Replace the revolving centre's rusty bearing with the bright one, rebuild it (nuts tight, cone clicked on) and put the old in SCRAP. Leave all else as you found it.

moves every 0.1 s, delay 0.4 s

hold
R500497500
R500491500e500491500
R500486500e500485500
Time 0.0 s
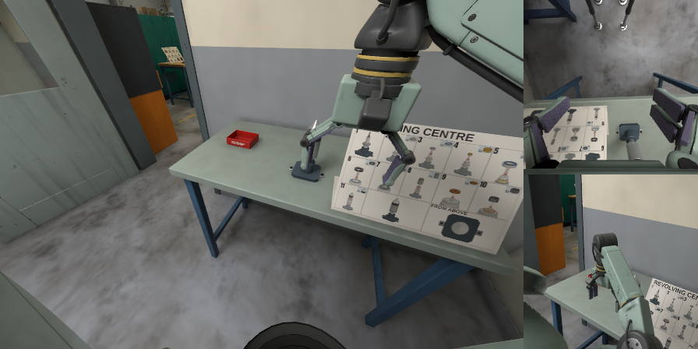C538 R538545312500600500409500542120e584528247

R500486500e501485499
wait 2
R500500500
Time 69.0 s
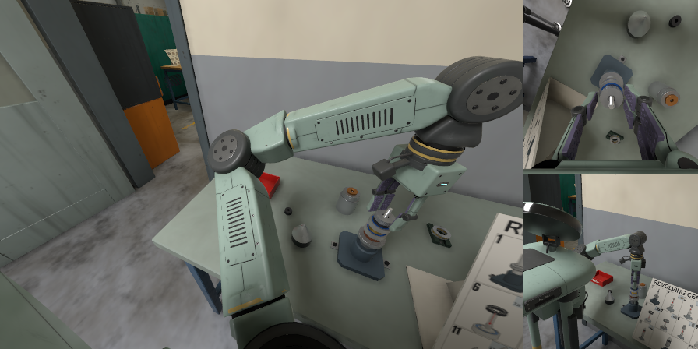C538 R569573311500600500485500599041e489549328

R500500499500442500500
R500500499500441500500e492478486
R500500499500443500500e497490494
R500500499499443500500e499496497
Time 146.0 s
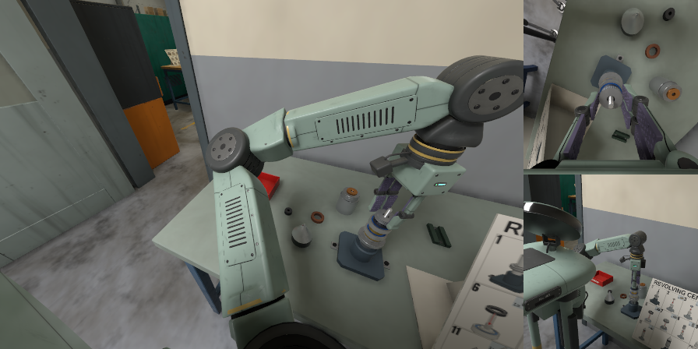C538 R569573311500600500496500600036e488548328

R501498499
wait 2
R500498499500500500510
R500498499500496500509
R500499500500476500500
R500501500500455500500e487476486
R500500500500445500500
R500500500500443500500
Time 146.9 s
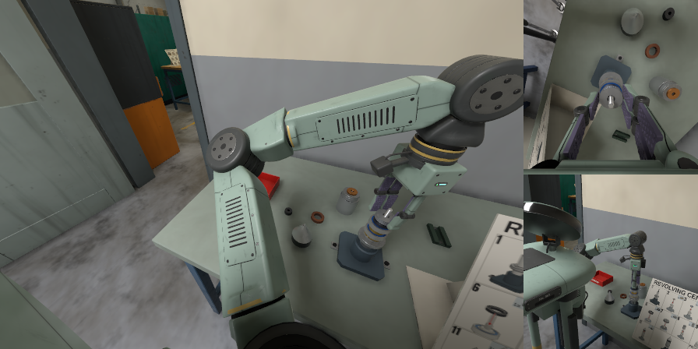C538 R569572311500600500496500600041e488548328

R500500501500442499500e492483488
R500500500500441499500e496496496
R500500500500442499500e499501500
R500500500499443500500e499499499
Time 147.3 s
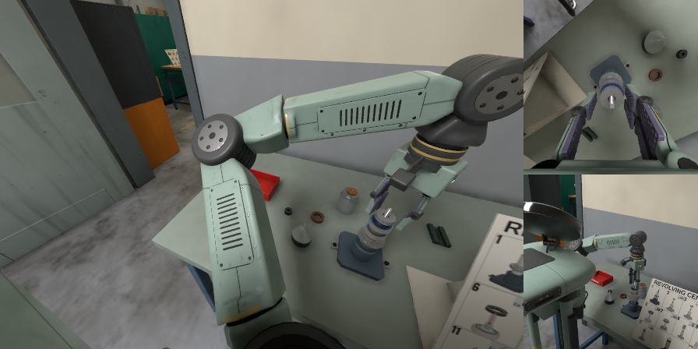C538 R569572311499600500438499579045e485539323

R500500500500441500500e500500500
R500500500500442500500e500502501
R500500500500442500500e500503502
R500499500500441500500e500501501
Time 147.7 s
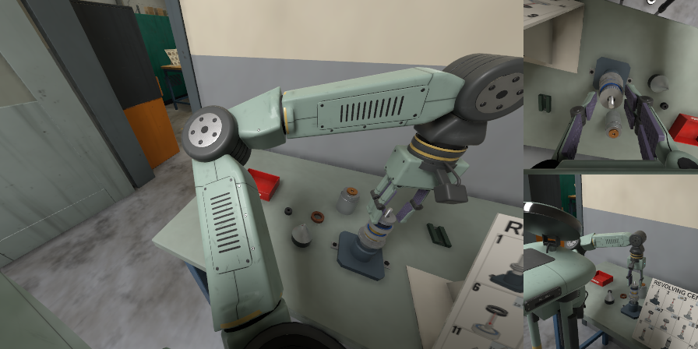C538 R570572311500600500400500508045e483535320

R500500500500442500500e499498499
R500500500500443500500e498497497
R500500500500442500500e499499499
R500500500500443500500e501504503
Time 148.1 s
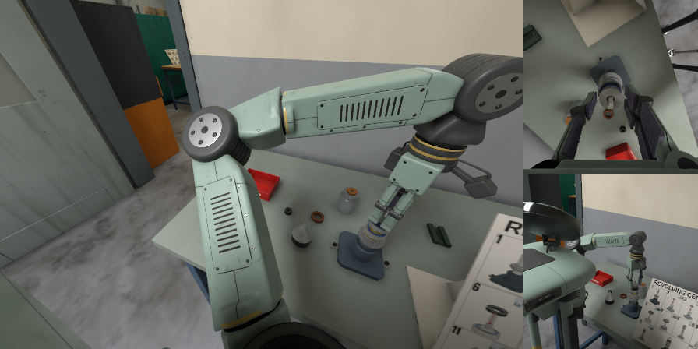C538 R569572311500600500427500431045e483535320

R500500500500441500500e501503503
R500500500500442500500e499499499
R500500500500442500500e499497497
R500500500500441500500e500499499
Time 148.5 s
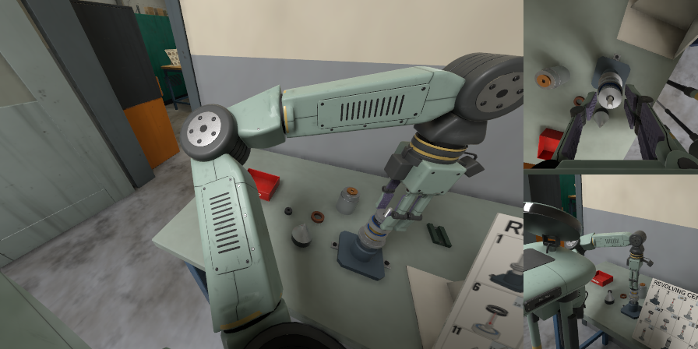C538 R570572311500600500501500400045e483534319

R500500500500443500500e501504503
R500500500500442500500e501503503
R500500500500442500500e500499500
R500500500500443500500e499497498
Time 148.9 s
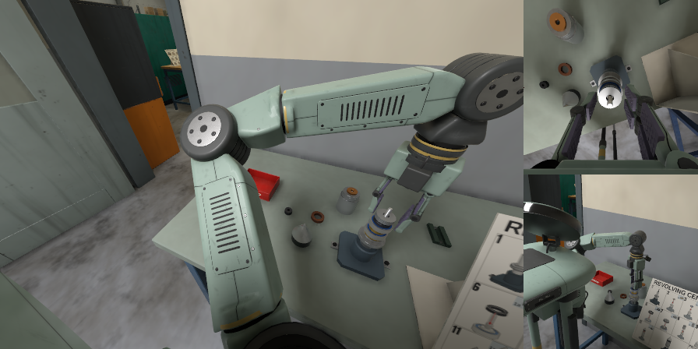C538 R570572311500600500575500433045e483534319

R500500500500442500500e500499499
R500500500500442500500e498495496
R500500500500441500500e498493495
R500500500500445500500
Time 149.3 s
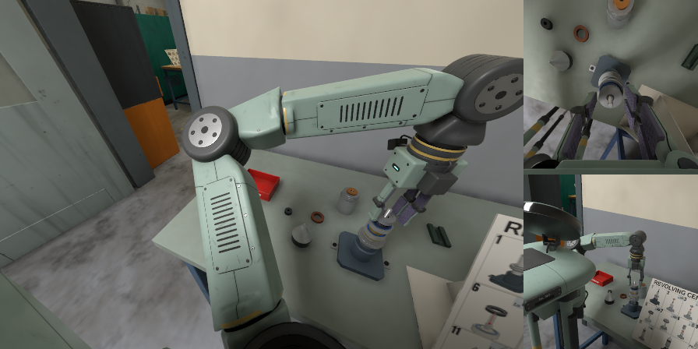C538 R570572311500600500599500510045e483535320

R500500500500465500500
R500499500500487500500e498495496
hold
hold
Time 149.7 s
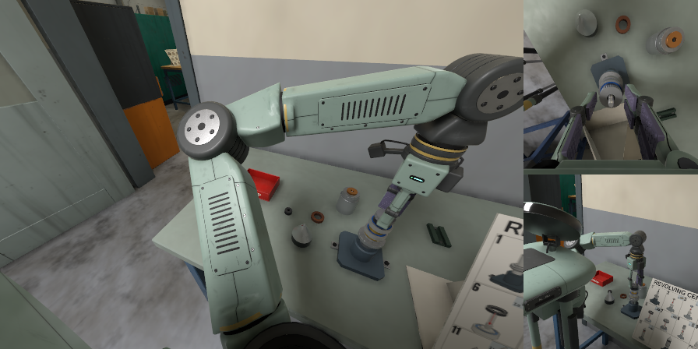C538 R570572311500600500560500580045e482533318

R500500500500500500500
hold
R500500500500500500480
hold
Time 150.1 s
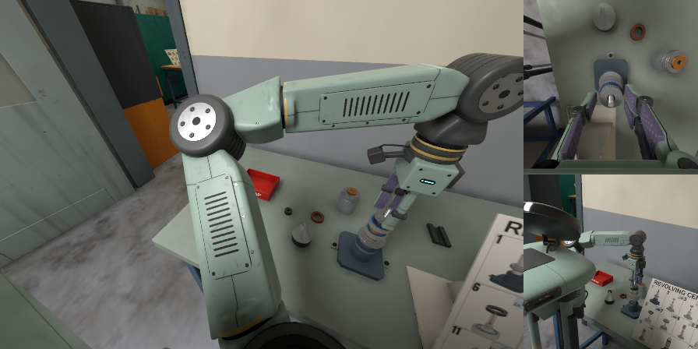C538 R569572311500600500542500591046e481530316

hold
R500500500500501500500
R500500499500513500500
R500501499500535500500
R500501500500551500500e510530521
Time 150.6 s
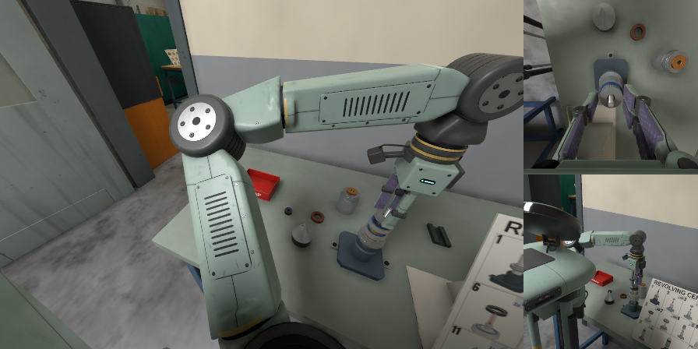C538 R570572311500600500542500591038e481530316

R500501500500558500500
R500501500500558500500e511527517
R500501500500558500500e507516510
R500501500500558500500e502505503
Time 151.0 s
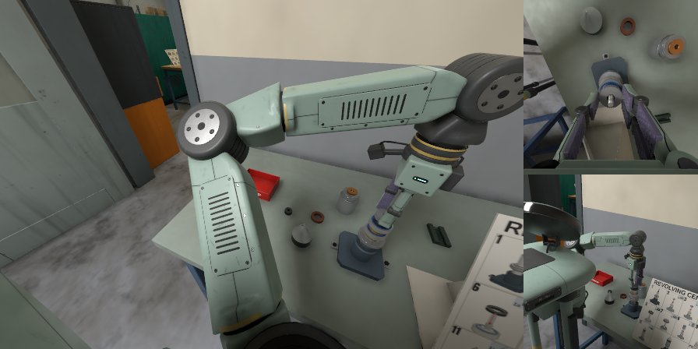C538 R570572311500600501568500573037e482533318

R500501500500558500500e498499499
R501501500500558500500e501500500
R501501500500557500500e501502501
R501501500500558500500e501501501
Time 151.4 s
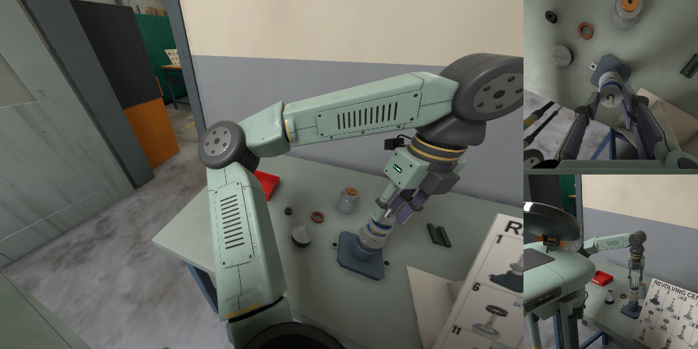C538 R569572311500600501600500500036e486543325

R501501500500558500500e500500500
R501501499500559500500e501500500
R501501499500558500500e502502501
R501501499500557500500e502501501
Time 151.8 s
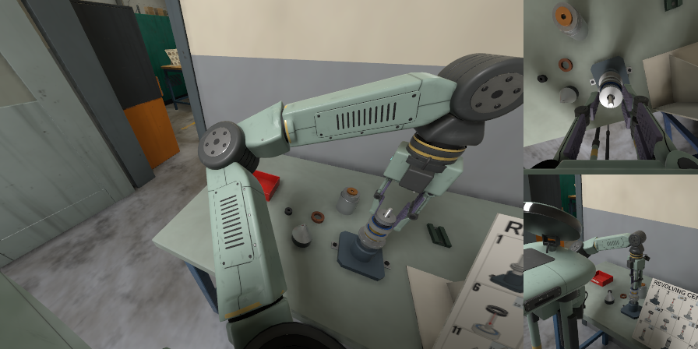C538 R569572311500600500568500426036e486544325

R501501499500559500500e499498499
R501501499500559500500e501499500
R501501498500558500500e502502501
R501501498500558500500e501501501
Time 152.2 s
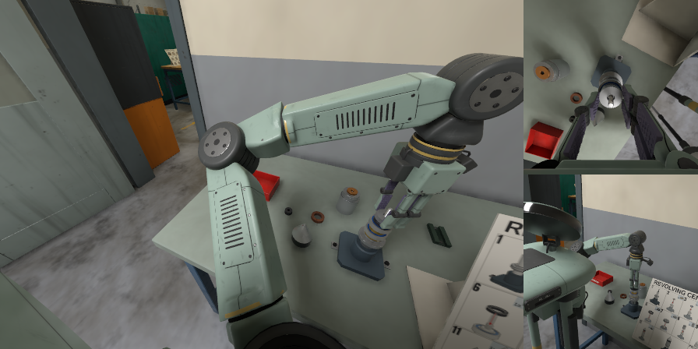C538 R569572311500600500491500400036e486544325

R501502498500559500500e500498499
R501502498500558500500e500500500
R500502498500559500500e501503501
R500502498500558500500e500502501
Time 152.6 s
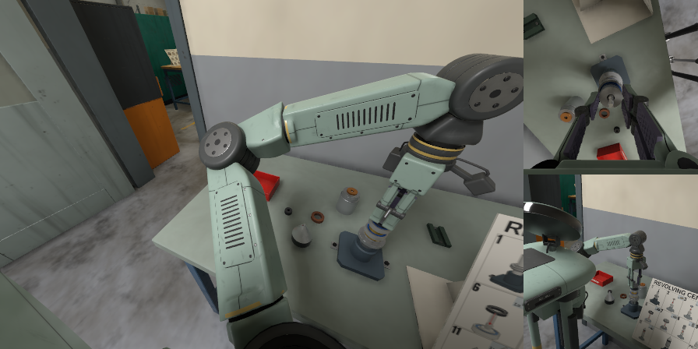C538 R569572311500600500420500440036e486544325

R500502498500558500500e499499500
R500502498499557500500e499500500
R500502498499558500500e500503501
R500502498499559500500e500503501
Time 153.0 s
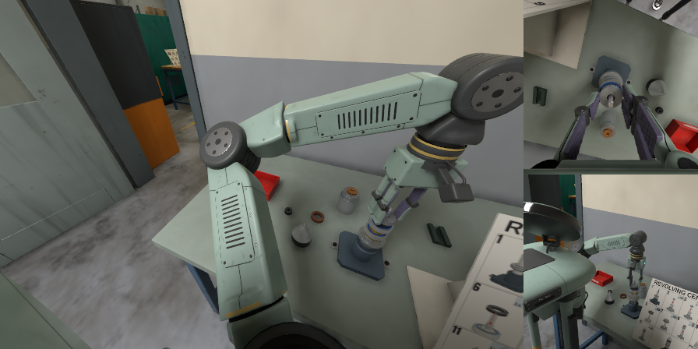C538 R569572311500600500402500518036e487544325

R500502498500558500500e505511506
R499502499500545500500
R499502499499525500500
hold
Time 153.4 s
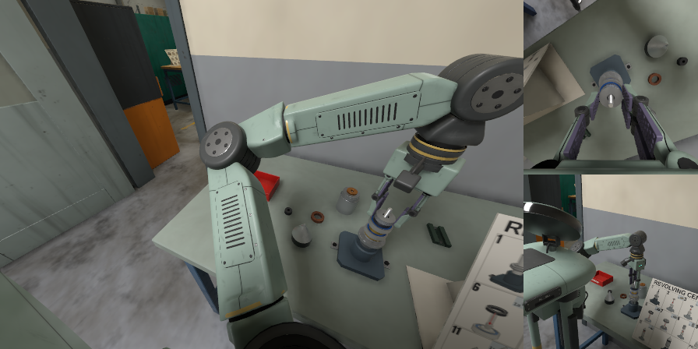C538 R570572311500600500438500578036e487544326

hold
hold
R500502499500499501510
R500502499500495501508
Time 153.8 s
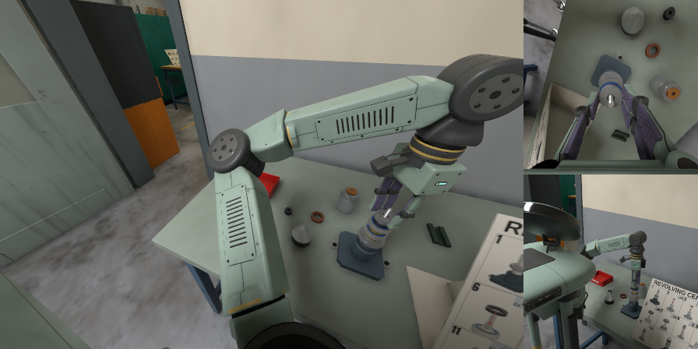C538 R570572311500600500496500600036e489548328

R500501499499476500500
R499500500499456500500e486476486
R499499500500444500500
R500499500500442500500
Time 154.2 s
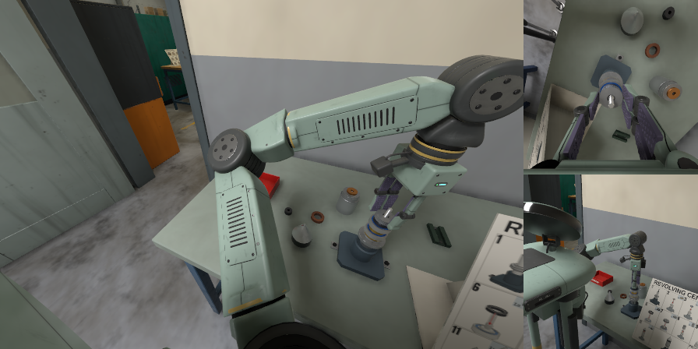C538 R570573311500600501495499600041e489548328

R501500500500442499500e492482488
R500500501500442499500e496493495
R500500500500442500500e498496497
R500500500500443500500e500500500
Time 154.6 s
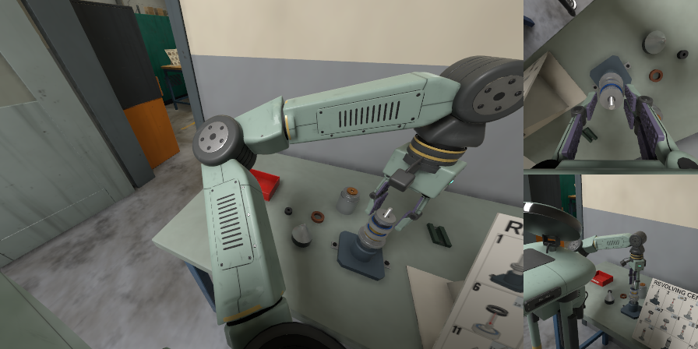C538 R569573311499600500438499578045e485540323

R500500500500443500500e500502501
R500500500500441500500e500503502
R500500500500442500500e500502501
R500500500500442500500e499499499
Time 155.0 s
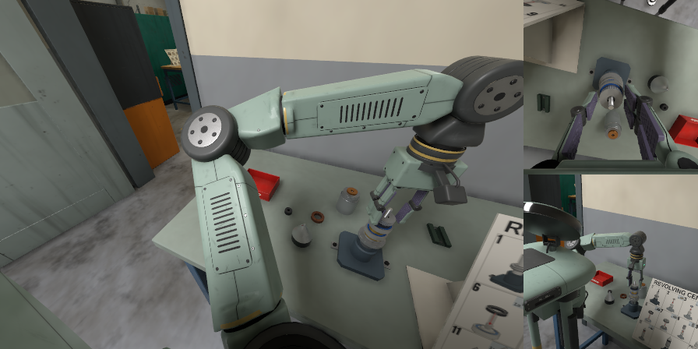C538 R570573311500600500400500508045e483535320

R500500500500443500500e498497498
R500500500500442500500e499499500
R500500500500441500500e501504503
R500500500500442500500e501504502
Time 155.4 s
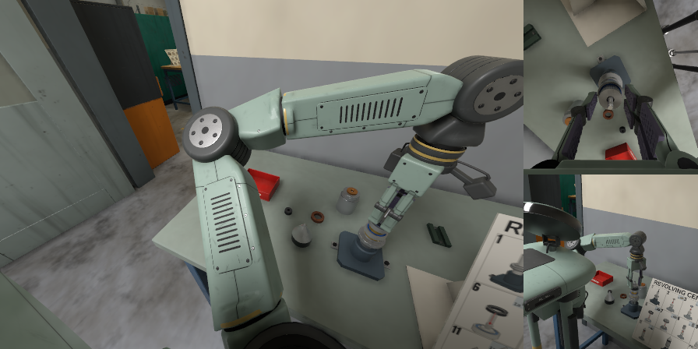C538 R570573311500600500427500432045e483535320

R500500500500442500500e499500499
R500500500500443500500e499497498
R500500500500442500500e499499500
R500500500500443500500e500500500
